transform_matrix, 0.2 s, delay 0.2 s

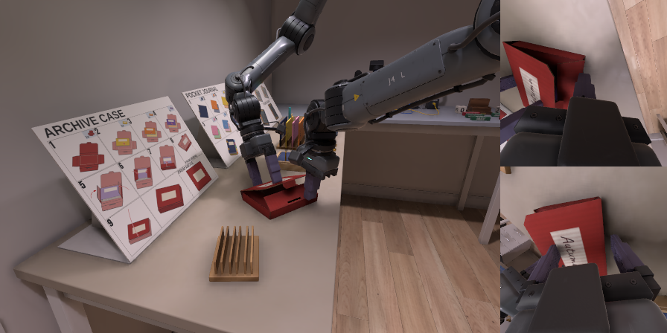R 298 -68 46, -23 39 -89, 45 -77 -45, 93. L 191 3 37, 8 -14 -99, -50 85 -16, 0. Base. Camera 351 628 365, -1 -93 -37, -100 3 -4
right matrix: 0.863 0.450 -0.230 0.298 0.505 -0.769 0.391 -0.068 -0.001 -0.453 -0.891 0.046; gripper: 0.093
left matrix: -0.861 -0.502 0.083 0.191 -0.508 0.850 -0.139 0.003 -0.001 -0.162 -0.987 0.037; gripper: 0.000
base: 0.000 0.000 0.000

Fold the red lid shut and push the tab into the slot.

right matrix: 0.863 0.480 -0.160 0.288 0.506 -0.818 0.274 -0.053 0.001 -0.318 -0.948 0.047
left matrix: -0.862 -0.500 0.081 0.190 -0.507 0.851 -0.136 0.003 -0.001 -0.158 -0.987 0.033; gripper: 0.001
